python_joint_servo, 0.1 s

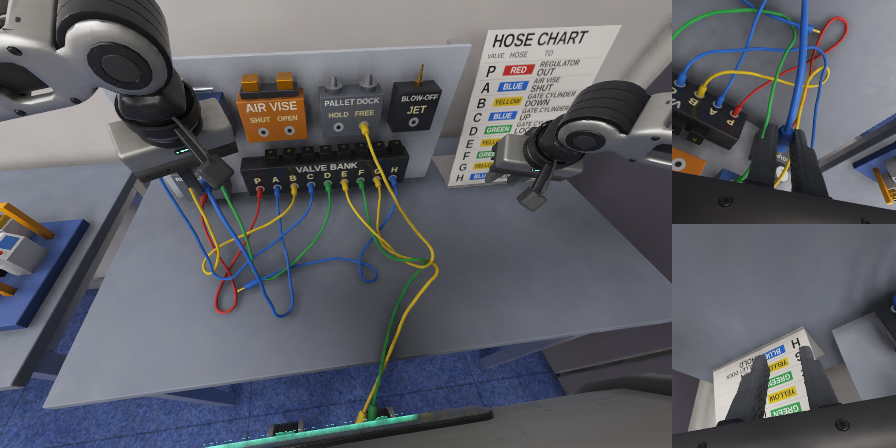R joints 95 80 -104 120 59 -68 67, 449 -379 178, 47 -17 -87, 34 94 0, 30. L joints 95 41 -85 120 80 -100 103, 415 150 255, 29 14 -95, -42 91 0, 13. Torso joints 468. Base. Head -7 52. Camera 115 -9 514, 61 -8 -79, -12 -99 0
right.servo_j([1.663, 1.398, -1.822, 2.091, 1.025, -1.184, 1.173])
right.gripper.move(0.030)
left.servo_j([1.661, 0.709, -1.484, 2.102, 1.388, -1.745, 1.796])
left.gripper.move(0.013)
torso.move(0.468)
base.move(0.000, 0.000, 0.000)
head.move(-0.122, 0.907)

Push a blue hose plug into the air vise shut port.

left.servo_j([1.678, 0.616, -1.484, 1.987, 1.308, -1.692, 1.589])
left.gripper.move(0.000)
head.move(-0.123, 0.904)
